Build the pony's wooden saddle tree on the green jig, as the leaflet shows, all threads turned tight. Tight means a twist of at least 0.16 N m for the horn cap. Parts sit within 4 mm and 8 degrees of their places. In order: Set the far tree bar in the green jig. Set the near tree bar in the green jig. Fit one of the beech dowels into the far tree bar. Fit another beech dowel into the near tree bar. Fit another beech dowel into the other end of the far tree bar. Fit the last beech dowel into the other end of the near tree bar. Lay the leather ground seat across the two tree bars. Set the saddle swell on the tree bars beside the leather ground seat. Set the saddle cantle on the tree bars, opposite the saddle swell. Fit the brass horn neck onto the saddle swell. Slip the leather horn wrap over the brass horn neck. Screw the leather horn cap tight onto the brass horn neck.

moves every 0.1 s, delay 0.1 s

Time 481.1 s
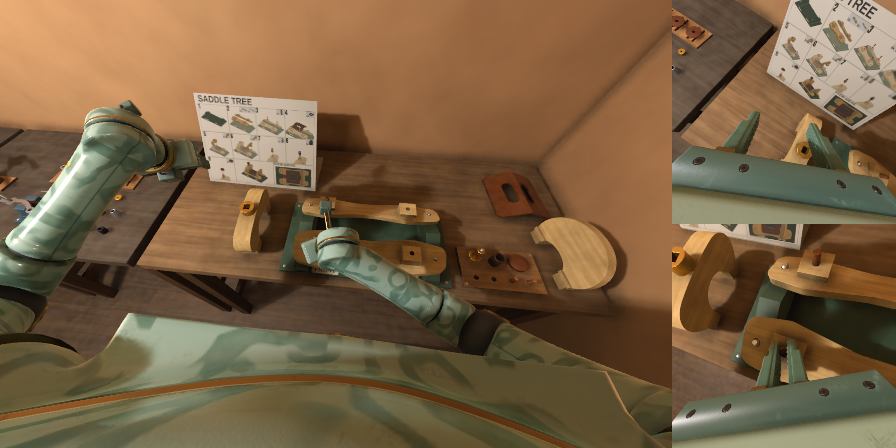C557 R490633324478582553592499540010e564603260 L412593353484579560597500526066e382578266

hold
hold
hold
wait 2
R502490499
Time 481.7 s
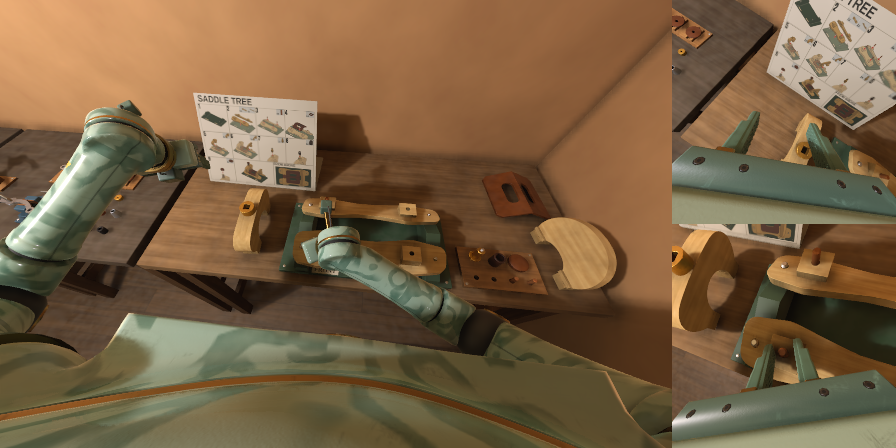C557 R490633324478582553592499540026e564603260 L412594353484579560597500526066e382578266

R506481499500502500500
R520477497500506500500
R536479495500510500500
R553484494500514499500
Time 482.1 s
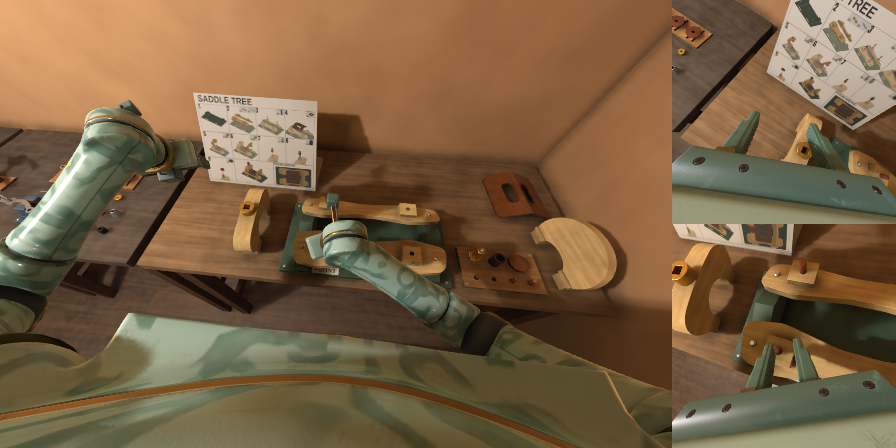C557 R496626323481582554594499535026e565603259 L412594353484579560597500526066e383578266

R563489493500517499500e525507473
R568493492500518500500e528506470
R569496491500519500500e530503470
R569499491500519499500e531500472
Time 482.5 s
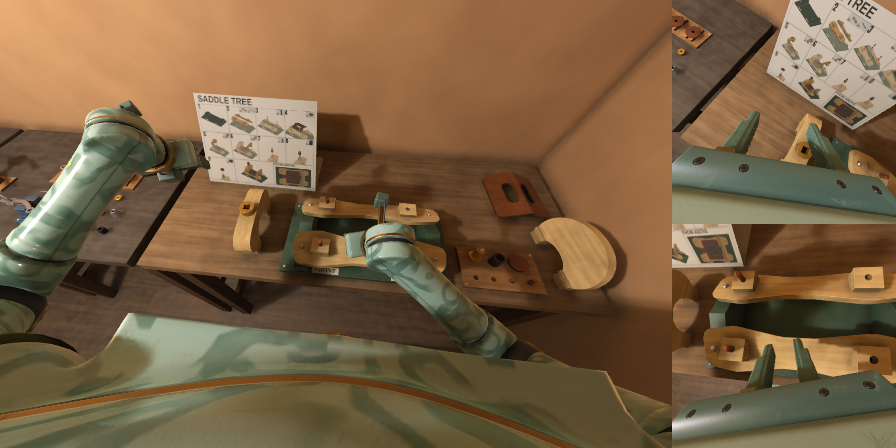C557 R522622320493582557599500512026e575606249 L412594353484579560597500526066e382577266

R569501491500519499500e532497472
R570503491500519499500e533494472
R569503491500519500510e533491473
R569504491500519500500e533488473
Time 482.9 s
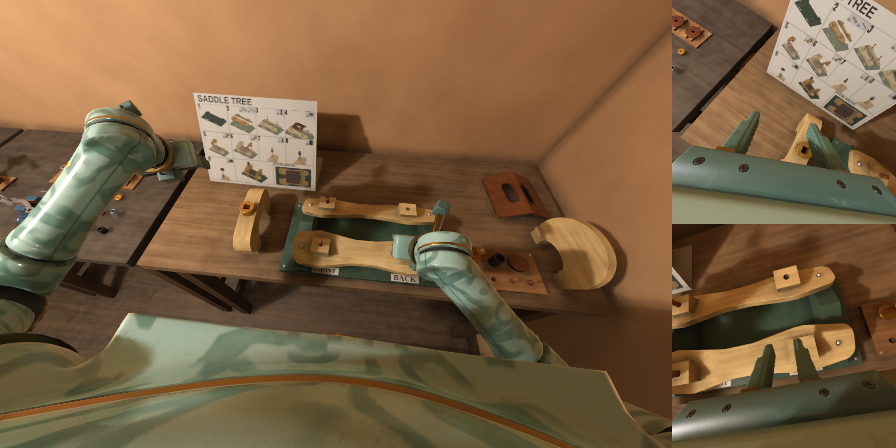C557 R550622316509582557599499485026e589605237 L412594353484579560597500526066e382578266

R569506490500518499500e531486474
R569507490499518499500e530483475
R568508490500519499500e528481476
R568509490500519499500e526480477
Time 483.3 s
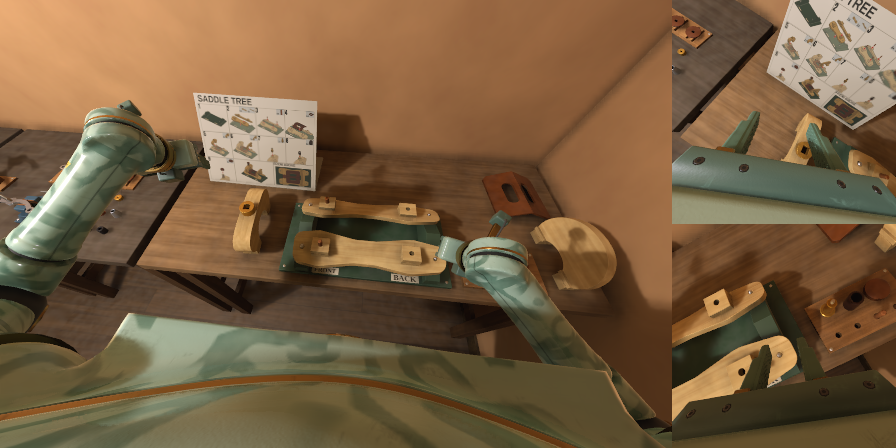C557 R578624312523582552592499460036e602599226 L412594353484579560597500526066e382578266

R567511489500518500500e523481479
R566512489500518500500
R566514489500518499500
R564517490500518499500
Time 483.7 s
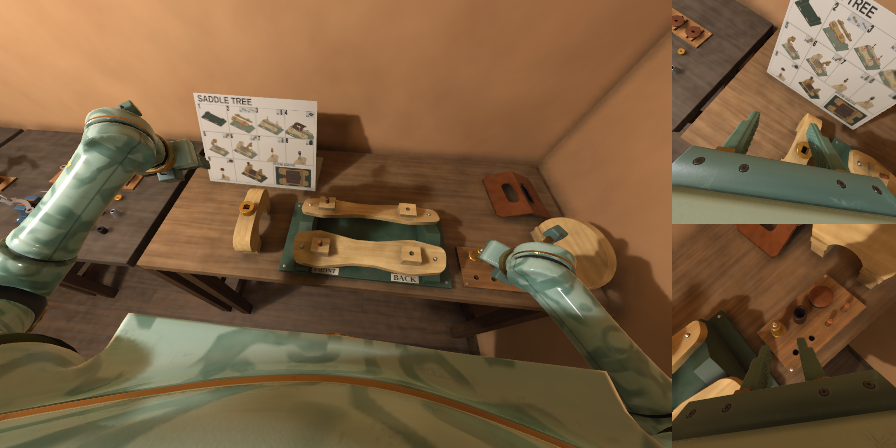C557 R606629307536582545578500438036e613590217 L412594353484579560597500526066e382578266

R560521490500516500500e507491492
R546524492500512500500
R530525494500508499500
R514519497500505499500
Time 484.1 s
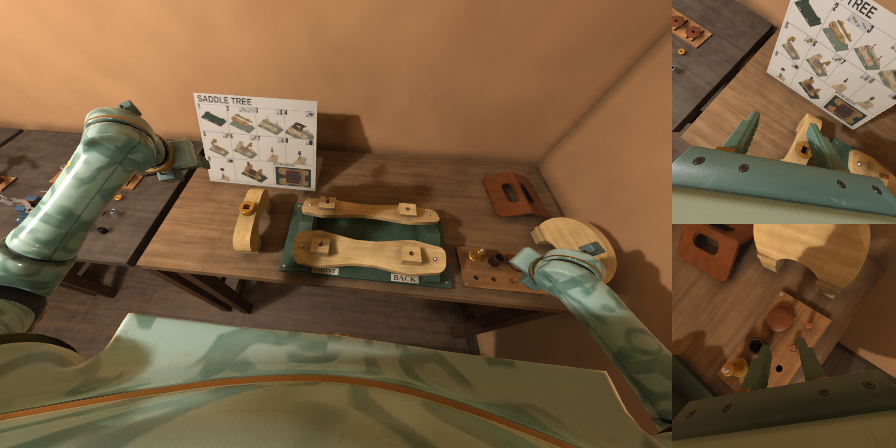C557 R628638303544582536564500423036e616586213 L412593353484579560597500526066e382578266

R504512499
R500506500
R499503500
hold
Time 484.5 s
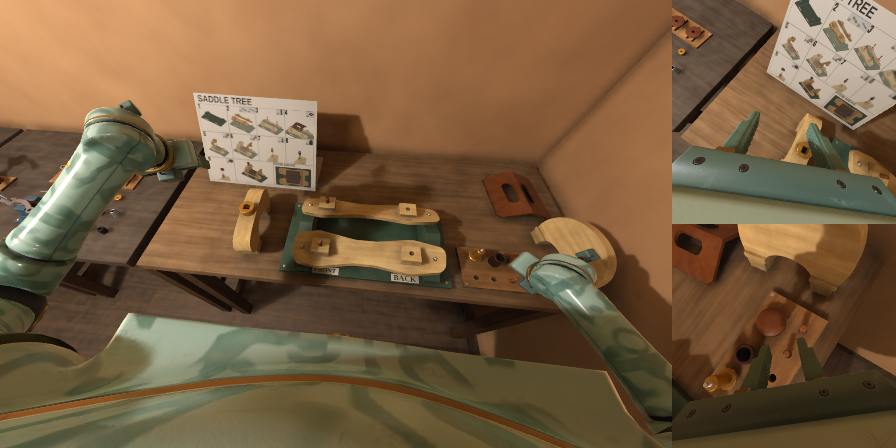C557 R631643303546582535562499421036e615587213 L412594353484579560597500526066e382578266

hold
hold
R500508500500499500500
R500516500
R500519500
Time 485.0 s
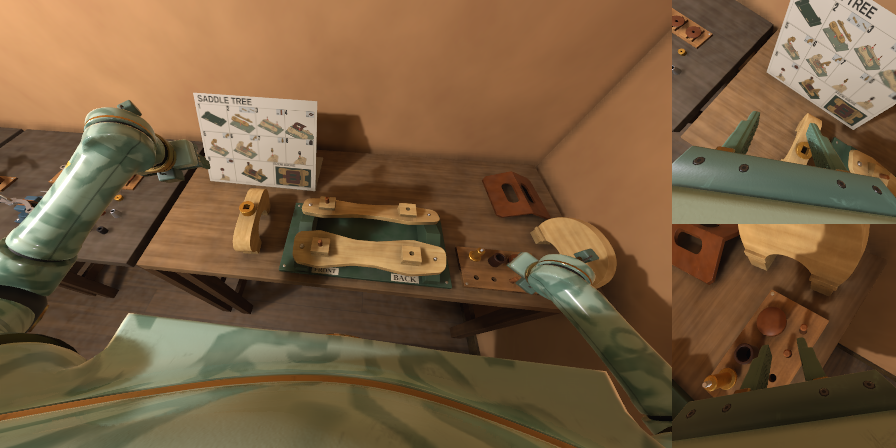C557 R631644303545582535562499422036e615587213 L412594353484579560597500526066e382578266

R500517500
R500513500
R499509500
R500506500
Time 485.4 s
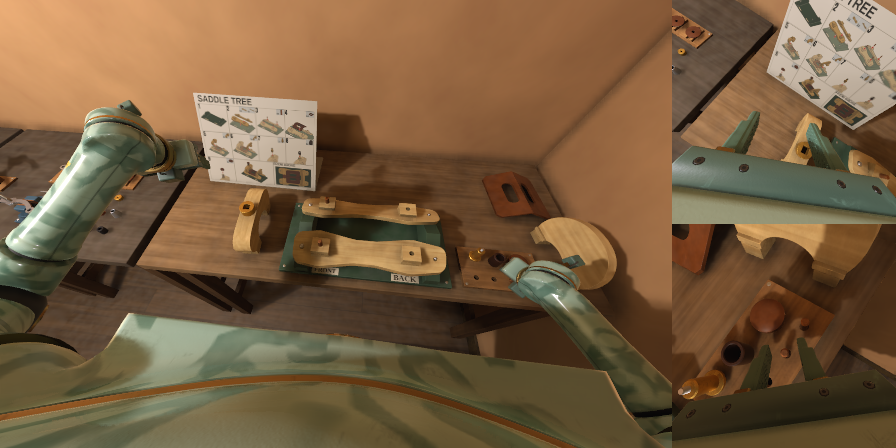C557 R631651303545582535562499422036e613589214 L412594353484579560597500526066e382578266

R500503500
hold
hold
R500500499500500500464
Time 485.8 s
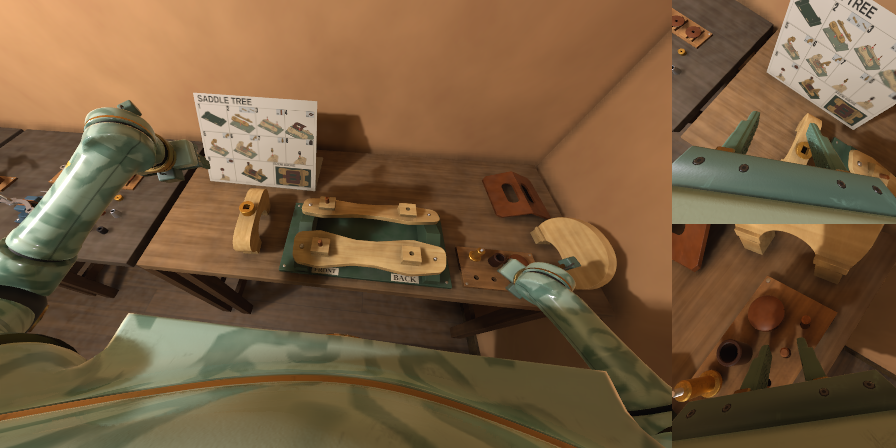C557 R631653303545582535562499422036e613589214 L412594353484579560597500526066e382578266

hold
hold
hold
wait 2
R500490500
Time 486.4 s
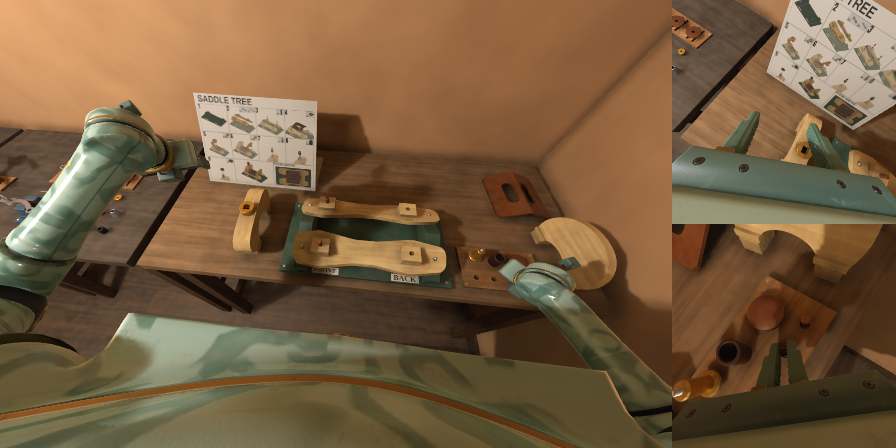C557 R631653303545582535562499422010e613589214 L412594353484579560597500526066e382578266

R499479501
R492469506500498500500
R483463512500496500500e501500506
R470462521500494500500
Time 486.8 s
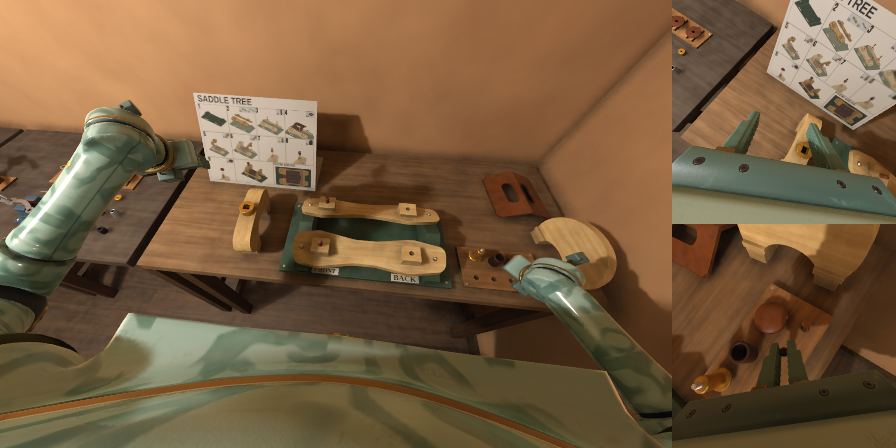C557 R629646304545582536563499423010e615588214 L412593353484579560597500526066e382578266

R459465528500492500500
R452469533500491500500
R450473534500490501500
R449477535500489501500e476517539
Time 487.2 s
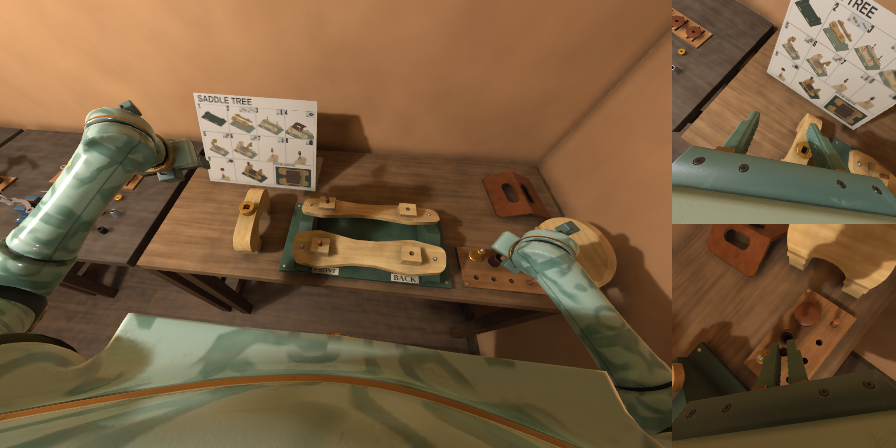C557 R614631315541582540571499430010e611592223 L412594353484579560597500526066e382578266

R448479535500489500500e472515541
R447482536500489500500e470511542
R447484537501489500500e470507542
R447487536501489500500
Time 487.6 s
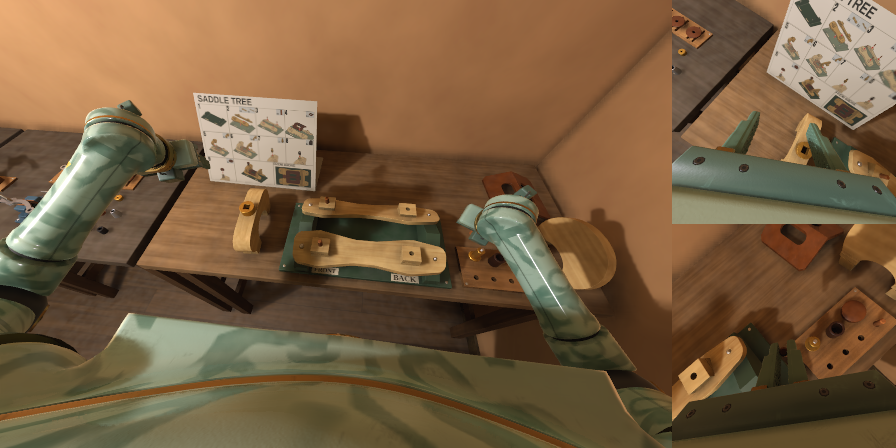C557 R592623330534582546581499441010e600598241 L412594353484579560597500526066e382578266

R446490536500489500500
R445496536500488501500
R447502535501489501500
R460512526501491501500
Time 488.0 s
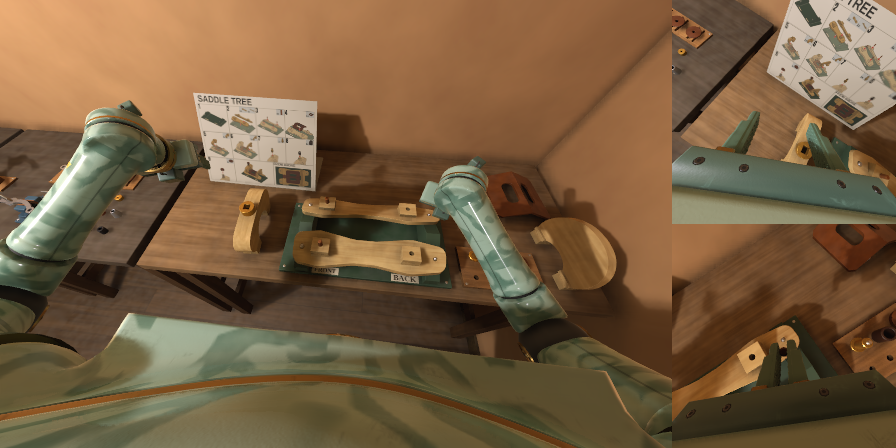C557 R570619345527582550589498455010e588598258 L412594353484579560597500526066e382578266

R475518516500494501500
R489517507
R497511502
R500506499501500500500
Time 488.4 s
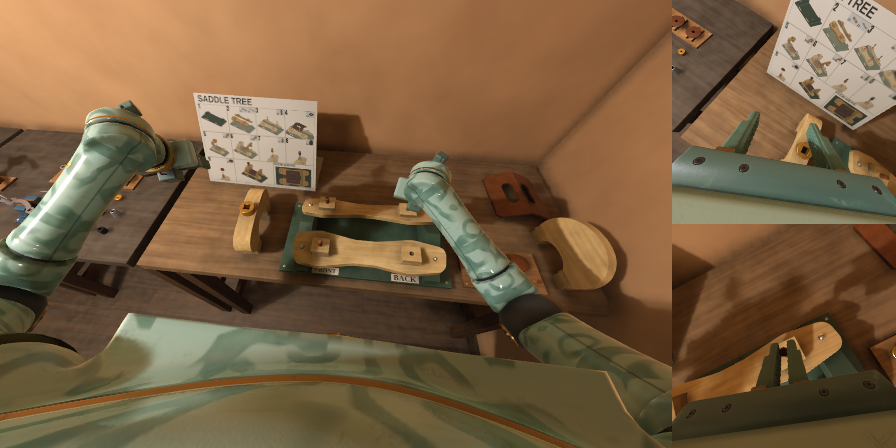C557 R558624354522582552593499463010e582596265 L412594353484579560597500526066e382578266

R501504499
R501502499
R501502499
hold
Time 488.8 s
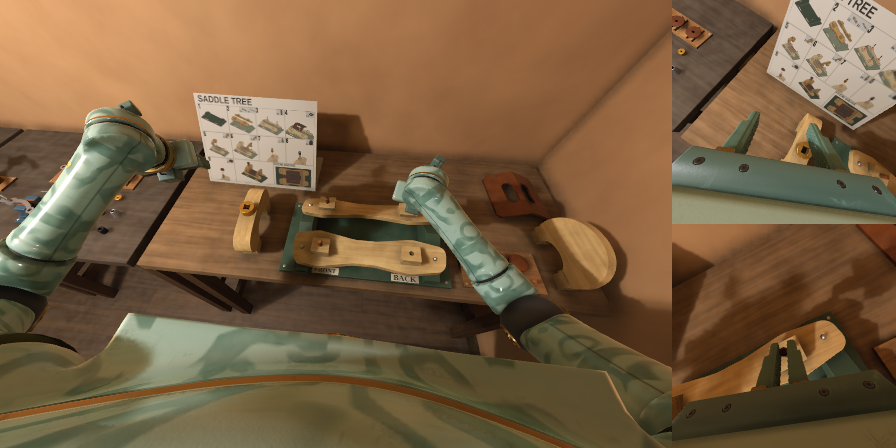C557 R558626354522582553593499463010e583597264 L412594353484579560597500526066e382578266

R500500500
hold
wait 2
R500502500
R500504500
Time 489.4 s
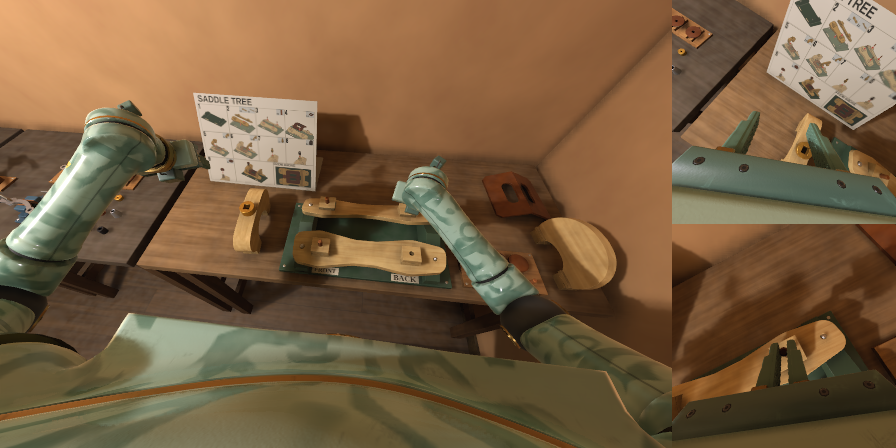C557 R558627354522582553593499463010e583597264 L412594353484579560597500526066e382578266

R500505500
R500505499499500500500
R500506499
R500506499
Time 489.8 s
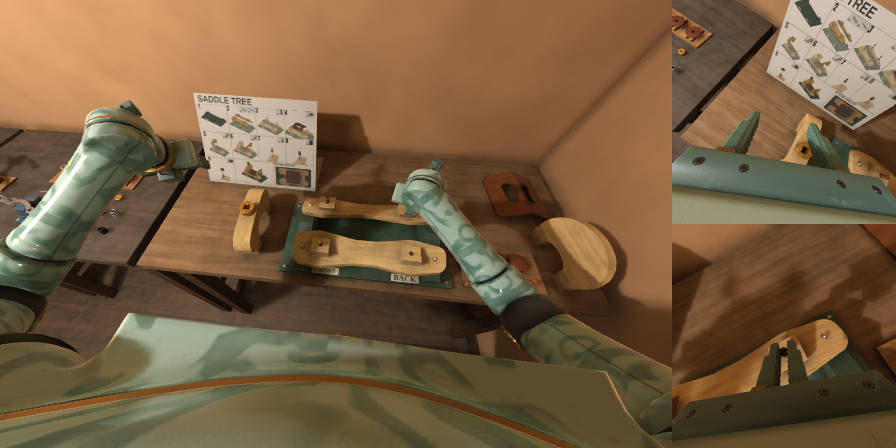C557 R558628354522582553593499463010e583597264 L412594353484579560597500526066e382578266

R500506500
R500507500
R500509500
R500511500
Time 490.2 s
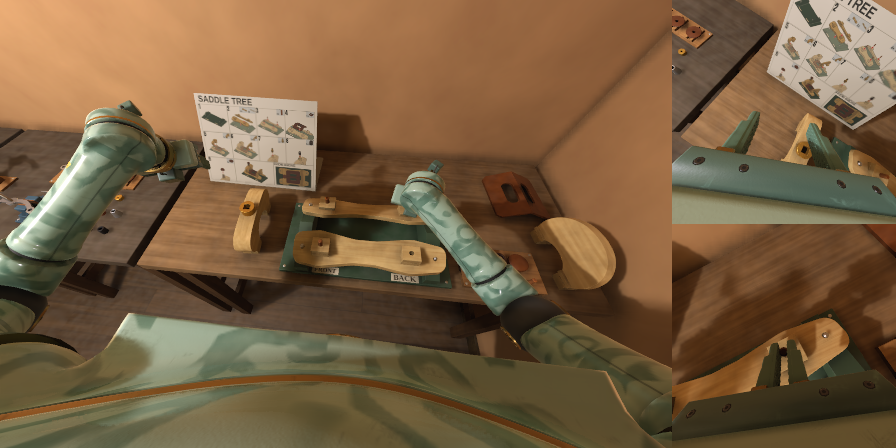C556 R558630354522582553593499463010e583597264 L412594354484579560597500526066e383578266

R500513500
R500514500
R500516500
R500517500
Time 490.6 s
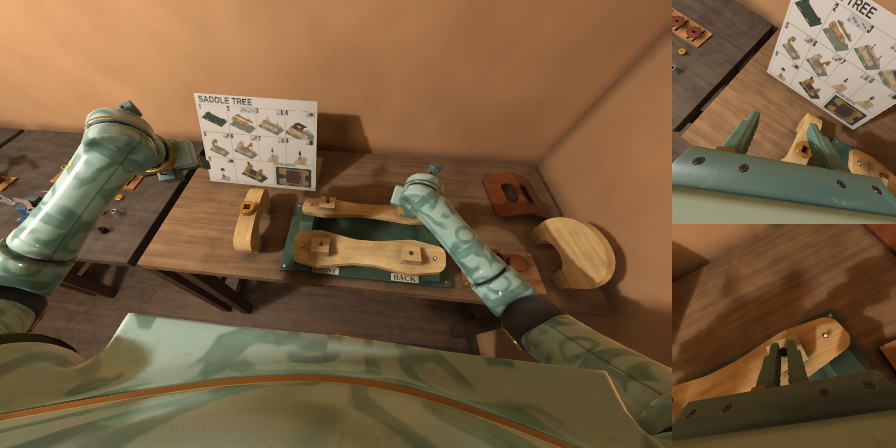C556 R558631354522581554593499463010e583597265 L412594354484579560597500526066e383578267

R500518500
R500517499
hold
hold
